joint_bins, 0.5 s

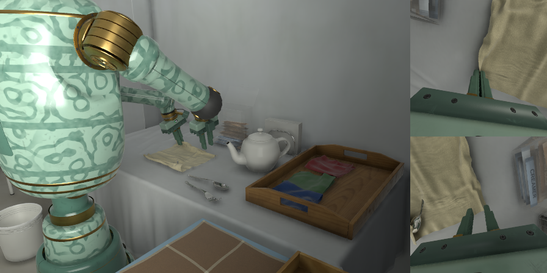R joints 60 8 -70 66 69 -87 -5, 557 -24 57, 24 9 -97, 97 -10 23, 25. L joints 56 25 -70 69 69 -75 -25, 576 159 24, 28 -9 -96, -96 -1 -28, 2. Torso joints 347. Base. Camera -332 -884 495, 68 66 -31, 69 -72 -5

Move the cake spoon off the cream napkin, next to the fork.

124 130 132 160 161 76 216 58 128 128 128 128 128 128 128 7 128 128 128 128
